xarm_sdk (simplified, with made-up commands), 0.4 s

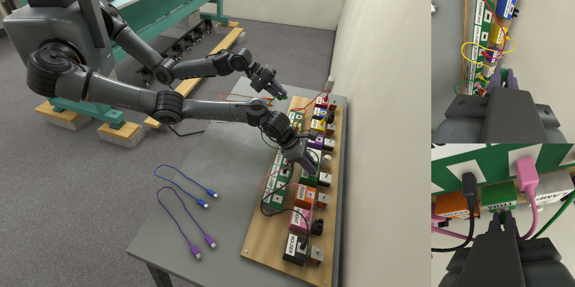R 826 -346 77, 65 -28 -70, 40 92 1, 15. L 763 -63 188, 77 -34 -54, 54 -10 83, 15. Base. Camera 481 -897 734, 2 72 -69, 100 -3 0
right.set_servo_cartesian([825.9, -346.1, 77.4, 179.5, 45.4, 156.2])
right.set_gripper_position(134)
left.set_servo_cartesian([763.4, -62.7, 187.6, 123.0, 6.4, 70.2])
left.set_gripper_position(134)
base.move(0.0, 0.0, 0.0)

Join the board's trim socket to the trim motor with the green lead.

right.set_servo_cartesian([821.1, -344.2, 53.6, 179.2, 43.6, 156.0])
right.set_gripper_position(0)
left.set_servo_cartesian([763.3, -62.5, 187.7, 123.0, 6.4, 70.2])
left.set_gripper_position(0)
base.move(0.0, -0.2, 0.0)
